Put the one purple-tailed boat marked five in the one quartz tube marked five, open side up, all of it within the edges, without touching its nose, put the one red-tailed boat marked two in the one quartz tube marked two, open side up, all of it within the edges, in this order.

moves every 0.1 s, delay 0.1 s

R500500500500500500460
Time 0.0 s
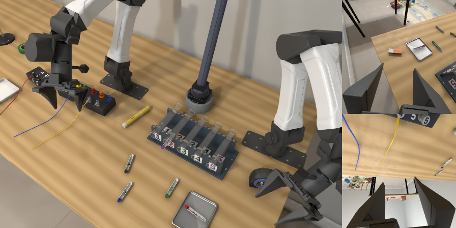C549 R417662399486579440599508488075 L559665319436568463467520592075

R504499498501500496460 L500494501499501498500
R512498494502499491460 L499484502497503496500
R521495488503498484460 L496475503495506494500
R530489482505497478500 L492466502494510491500
R538484477506496474500 L486469502495515489500
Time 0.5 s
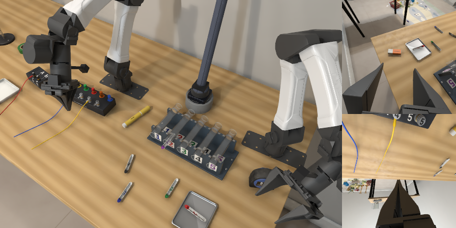C549 R419662398491581442599502488000 L558663320437568463469521593075

R544484477508496471500 L480481503499520488460
R547486481510497469500 L477492505502523487460
R548490485513498468500 L476499507502524486464
R548492487515499468500 L476500508500525485500
R547493488517500469500 L475497510496526484500
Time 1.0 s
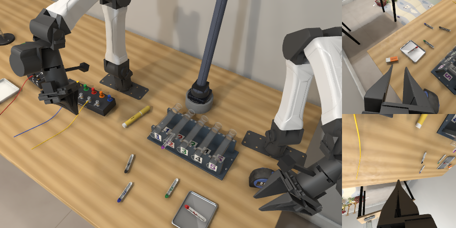C549 R430658389517585449597476492000 L549655319437573475494528596030

R545494488518500470500 L475495509495527484500
R543496489519501471500 L475496509494527484500
R541498489520501472500 L476498509494527485500
R540499490522502473500 L476500511494527485500
R538501489523502475500 L476500512494527485500
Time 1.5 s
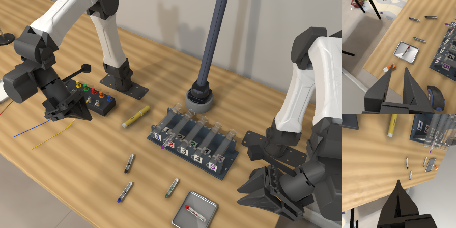C549 R442659384543584467586451486000 L538652322442580488528534590030

R537502489523503476500 L476500513493527485500
R536503489524503477500 L477500513493527485500
R536505489525504477500 L477502514492527486500
R534505489525504479500 L477503515493528486500
R531504490523504481500 L477504517492528486500
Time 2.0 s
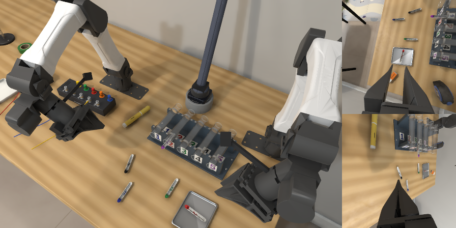C549 R452662379562577487572437471000 L527650326450587498559536572030

R526501492519504485500 L478505518492528486500
R519497495514503489500 L478505518492528486500
R513495497 L479506519492528486500
L479507519492528486500
L480508521492528487500
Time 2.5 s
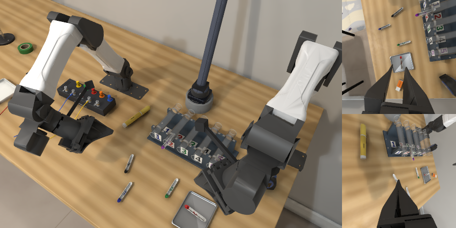C549 R459664377571571498564435458000 L515651333461592504583533545030

L480509522491528487500
L481510523491528487500
R505498497503501497500 L481510523491528487500
L481511524491529487500
L482511524491529488500
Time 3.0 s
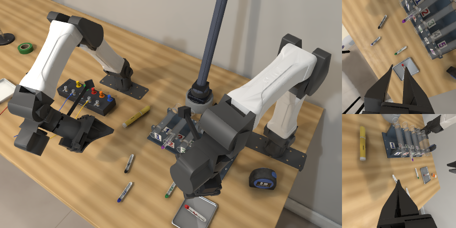C549 R459664378571570499563435457000 L505653342473596506596526513030

L484511525490529488500
L485511526490529488500
L485511527490529488500
L485512528490529488500
L486513529490529488500
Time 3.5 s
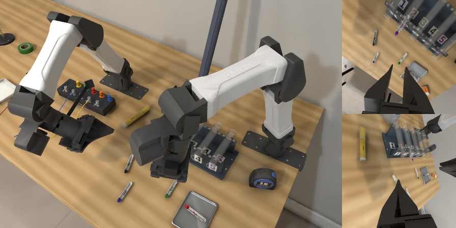C549 R459664378572570499563435457000 L496656353484599504596516478030

L488514529489528489500
L490515527490526490500
L493516522491523491500
L495520514492517493500
L497524505
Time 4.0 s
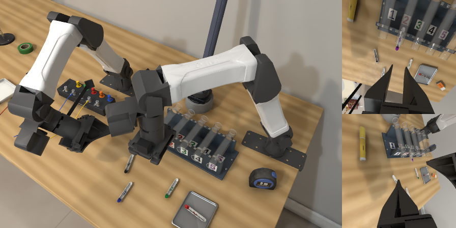C549 R459664378572570499563435457000 L491660366493600498585505448030

L498523499495507496500
L498521496
L499519496
hold
L499514497498502498500
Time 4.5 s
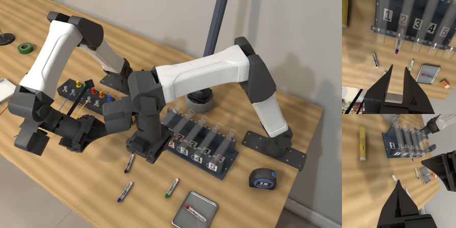C549 R459664378572570499563435457000 L490663367495600495582502443030

hold
hold
hold
L500510499
L500505502498500501500
L500501506497499504500
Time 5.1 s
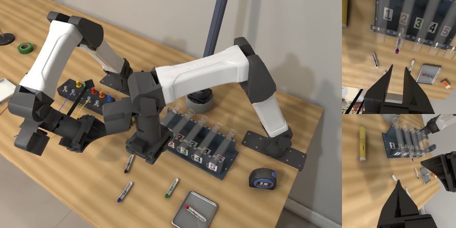C549 R459664378572570499563435457000 L490664367494600495582502443030

L500505512496499506500
L500508517495500508500
L498508518494500510500
L495511516494501510500
L493514511495500509500
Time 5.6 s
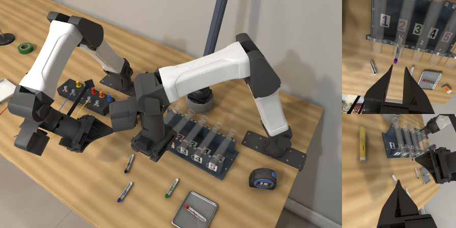C549 R459664378572570499563435457000 L492669372494600493581501442030

L491516505
L491512502
L492507500
hold
hold
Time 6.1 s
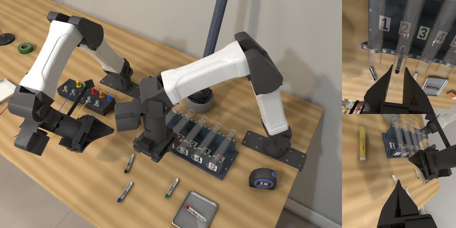C549 R459664378572570499563435457000 L492676375491599492581502441030

hold
L496494499498499505500
hold
hold
hold
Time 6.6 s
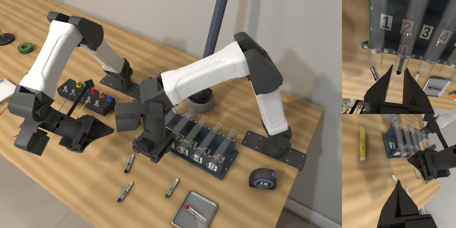C549 R459664378572570499563435457000 L491676375490599492581504442030

hold
L500490499498501504500
L501486499499504504500
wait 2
L501489500
L501490500
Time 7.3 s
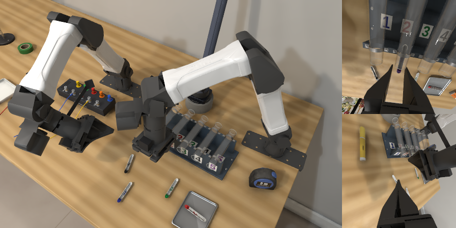C549 R459664377572570499563435457000 L491675374488599492580505440030

L501490500499502503500
L501490500499502503477
hold
hold
hold
hold
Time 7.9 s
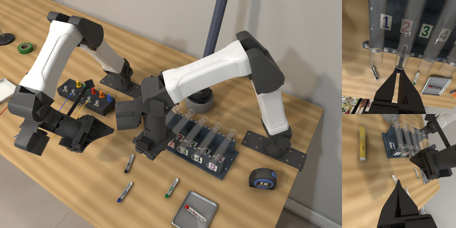C549 R459664377572570499563435457000 L491675374488599492580505440009

L501491500499501503497
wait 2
L501496495499501500500
L500501490500500496500
L496502483
L491502477499499495500
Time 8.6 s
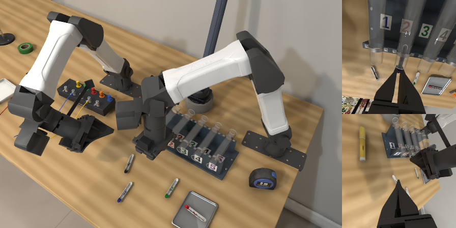C549 R459664377572570499563435457000 L491675374488599492580504440009

L485503470
L485504466
L489503463
R505499496 L498502461
R509499493503500497500 L513498460500502499500
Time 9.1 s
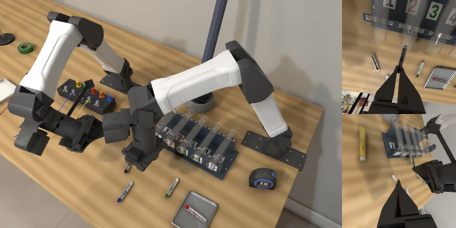C549 R459664377572570499563435457000 L485675364489599491581503442009

R516499487503499497500 L528495460501503502500
R528500477501497497500 L543495459500503503500
R541502467500495496500 L556494459500503503500
R553504464501494495500 L555489460499504505500
R561507464502494494500 L550488462498505506500
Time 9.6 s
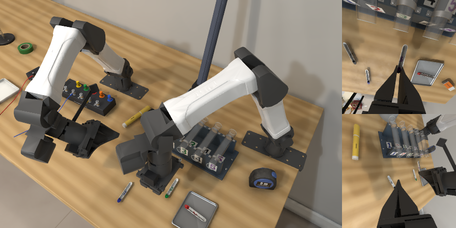C549 R466664372572570502564435460000 L499676348494599491583500444009

R563510469505494494500 L541492471
R561512474506495494500 L534496482
R551512480506497495500 L523498492499505504500
R540510485506499495500 L513497498
R525507490
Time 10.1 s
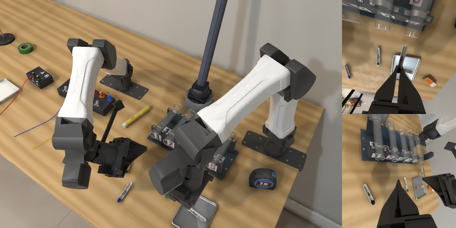C549 R485667365574566511566433465000 L514675339493599490582500443009

L500495501499503505500
hold
hold
R505503492500501498500
hold
hold
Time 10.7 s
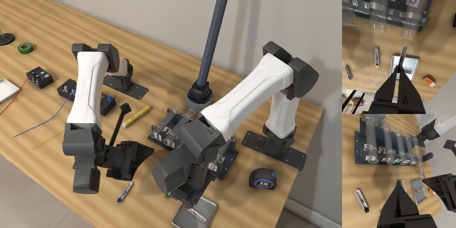C549 R490668364575565514565434462000 L515675339492599489581500441009

hold
L498496505500500504500
L498497509501499504500
L500497513
L502497516501498504500
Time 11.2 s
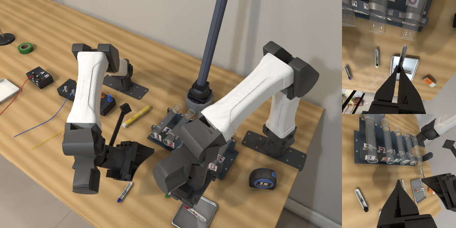C549 R490668363575565514565434462000 L515675340492599489581501441009

L504496519
L506496522500499504500
L509497520498499503500
L513498518496498502500
L513499516
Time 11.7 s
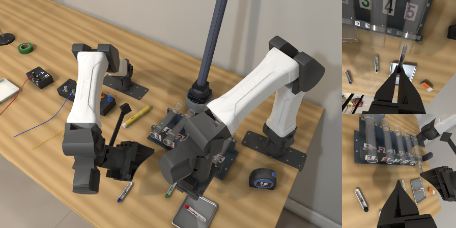C549 R490668363575565514565434462000 L518675345492599490581501442009

L512499514
L508499510496498502500
L504499506
L502499503
L500499500
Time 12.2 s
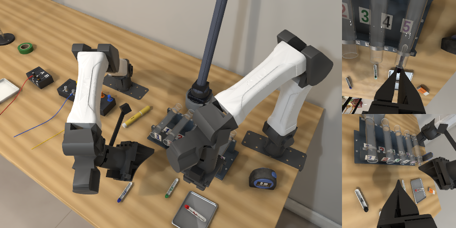C549 R490668363575565514565434462000 L523676351492599489581500442009

hold
hold
hold
L499498499497499502515
hold
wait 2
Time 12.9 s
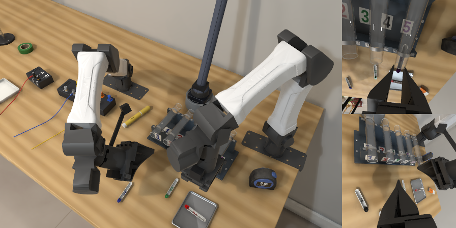C549 R490668363575565514565434462000 L523676351492599489582500442024

L501496497497500500500
L503492493498501498500
L503484488497503498500
L503473484495505500500
L502470479492508504500
L505478475488512507500
R508505492500500497500 L510484474484515508500
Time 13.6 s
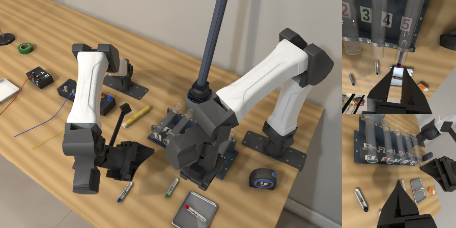C549 R490668363575565514565434462000 L523672349491599487580500440024

R515507488498500495500 L512487472480519510500
R527510480496499491500 L513490471478521509506
R543512472493498487500 L512491469476521508500
R558513463489497482500 L509489466474521508500
R569513458487496479500 L508487466473520507500
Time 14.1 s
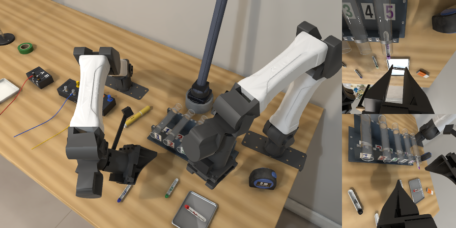C549 R493669362576563513563431464000 L527668343480595476570497429030

R572512458487496477500 L509486466471520506500
R570510460488496478500 L510484466470519505500
R562507468491497481500 L511483466470518504500
R551504478495497485500 L512482466469516503500
R539501488499498489500 L512480467468515501500
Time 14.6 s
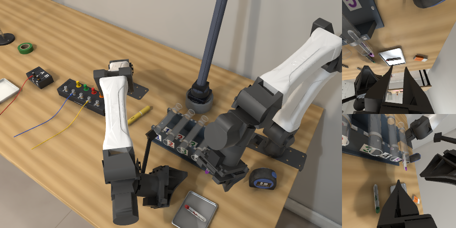C549 R517675349587548510549415479000 L532664334465582456553479418030

R527500494502498493500 L513479468468514500500
R518501497 L514478470468512499500
L514477472468510498500
L513478475471508497500
L511481479475506497500
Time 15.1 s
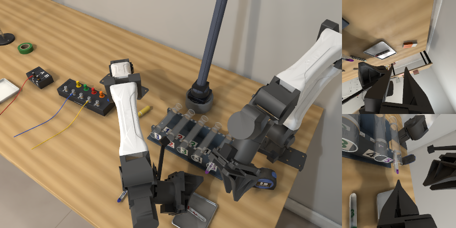C549 R526674346590541511543412481000 L537659326455565439541454421030

L509484483481504498500
R506505499 L506488487486502498500
hold
hold
hold
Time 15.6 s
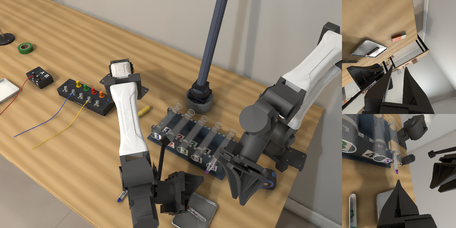C549 R526674346590541511543412481000 L539655322452554431535439429030

R507508505503499502500
R508511511505498506500
R510512517507497508500
R512512521509497509500
R513511523509496508500
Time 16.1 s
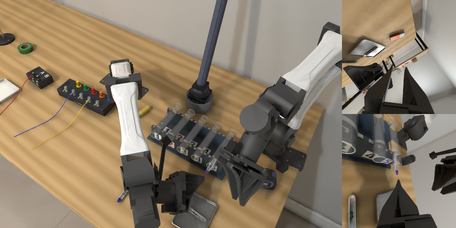C549 R527674347590542513544412480000 L539654322452552430534437430030

R512510522509496507500
R509509518
hold
hold
R501508506504500504500
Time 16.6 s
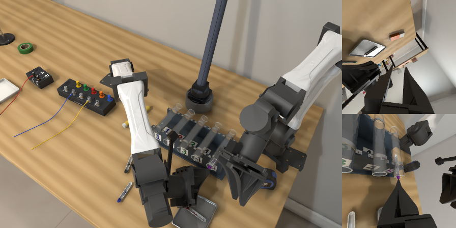C549 R531675353587545519549416477000 L539654322452552430534437430030

R500508506
hold
hold
R503503509505499501500
R505499512506498498500
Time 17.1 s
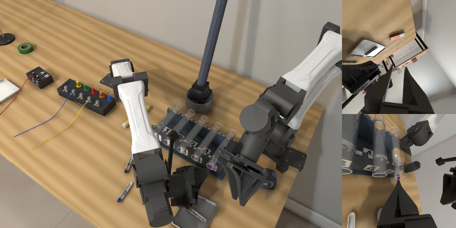C549 R531675353587546519549416476000 L539654322452552430534437430030

R507497515507497498500
R509497517508497497500
R509497519509496498500
R508498518
R507504512504497501500
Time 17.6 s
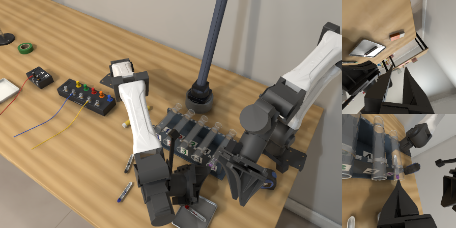C549 R532674355587544522549416475000 L539654322452552430534437430030

R506509505499498503500
R506511503497498503500
hold
hold
hold
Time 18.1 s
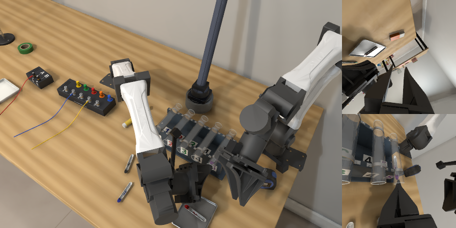C549 R533674356586544523550417474000 L539654322452552430534437430030

hold
R498509496498501502500 L496502501501504496500
R491508490497503502500 L488503505504509492500
R483502483493504501500 L481505506507514487500
R475497478489506501500 L475504506509517482500
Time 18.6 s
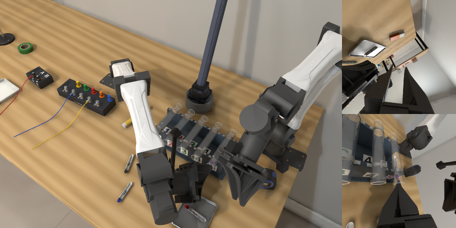C549 R533674356587545523550417474000 L539654322452553430532437430030

R460494478488508503500 L472501507510520480500
R442493481489510506500 L472503508510521479500
R428486489491510509500 L474508509511522477500
R422481497490509511500 L476513511511522476500
R420479508492507512500 L477517512512523476500
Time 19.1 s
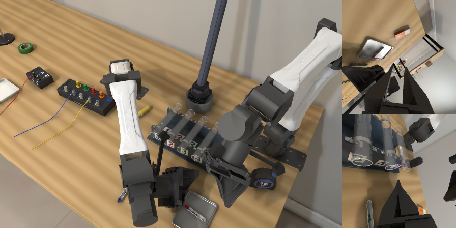C549 R523676352587547516550418472000 L530655321452567443510440421030

R420483522495505514500 L477519513513523476500
R422487534499504514500 L478520514513523477500
R424490543501503515500 L478522514514523477500
R427492551503501514500 L479524516514523478500
R430491556503500513500 L480527516515523478500
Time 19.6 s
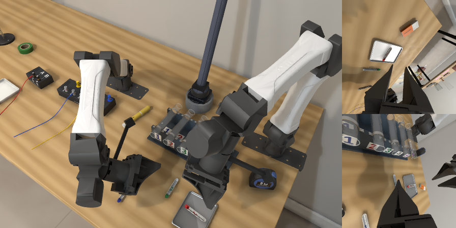C549 R492671355581558503556423469000 L520662323463585464474453416030

R434491561504499512500 L480529517516523478500
R439491565505498511500 L481531518516523479500
R447491565506497509500 L482534519516522480500
R457491559506496507500 L486536520516520481500
R472492546 L490533518514517484500
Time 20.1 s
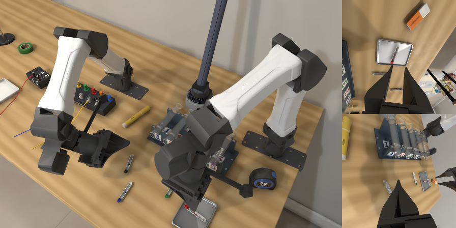C549 R470670372575566503562432462000 L512671326477596483449473418030

R484493532 L493529514511513489500
R492494520 L496523511
L497519509
L496514507
R497495509
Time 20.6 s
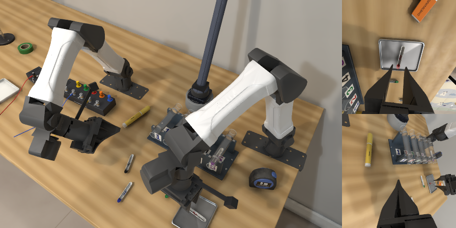C549 R462669383572569508566436460000 L510681330491599497435491425030

hold
L497512505
hold
hold
L498514506
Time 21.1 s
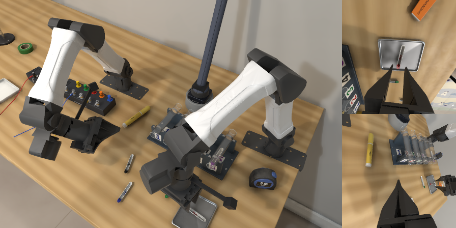C549 R462669384572569509566436460000 L509682330491600497434491425030

L498516507
L498522509503501499500
L498526511503499499500
L497527511503498499500
L497525509
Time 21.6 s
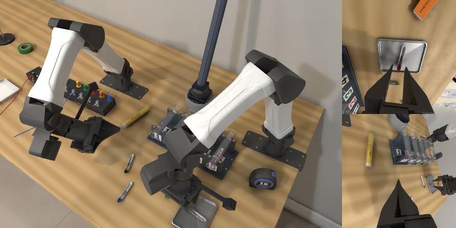C549 R462669384572569509566436460000 L509684330491600497434492426030

hold
hold
hold
hold
hold
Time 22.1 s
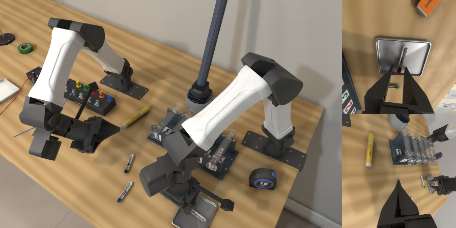C549 R462669384572569509566436460000 L508687331490599497435491425030

hold
L498507500498502499500
L497503495495504499500
L497502494494505499500
hold
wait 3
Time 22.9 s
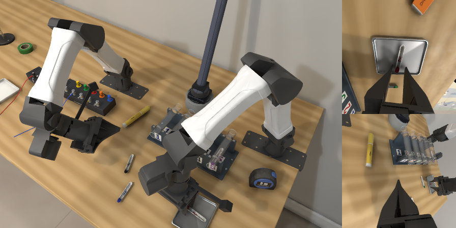C549 R462669384572569509566436460000 L508687330490599494434489426030

L500504499498502498477
hold
hold
hold
hold
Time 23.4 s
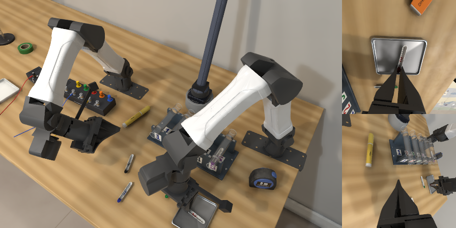C549 R462669384572569509566436460000 L508687330490599494433489427009

hold
L499491498497502500500
L498479498497501501500
L498470500497498502500
L498464502498494502500
L495469506499488500500
L493480511500482498500
L492488515501477498500
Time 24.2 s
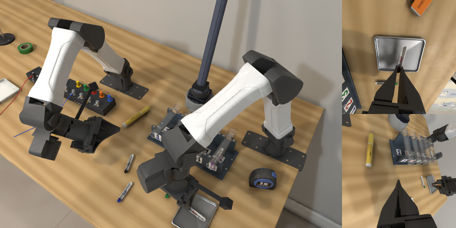C549 R462669384572569509566436460000 L507683330490599494435489425009

L492496519502473497500
L492502520503470497500
L491503520503468497500
L490501520502466498500
L488499519501466499500
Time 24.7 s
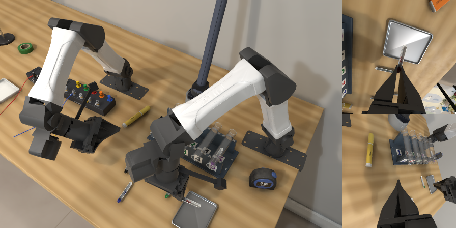C549 R462669384572569509566436460000 L503679335490599494453490412009

L488499519501466499500
L488500519501466499500
L488500519501466499500
L488500519501466499500
L488500519501466499500
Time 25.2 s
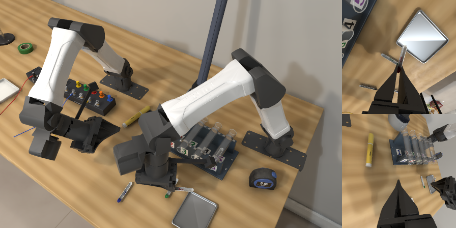C549 R462669384572569509566436460000 L497678342490599493490492401009

L487500519501466499500
L487501519501466499500
L487501519501466499500
L487501519501466499500
L487501519501466499500
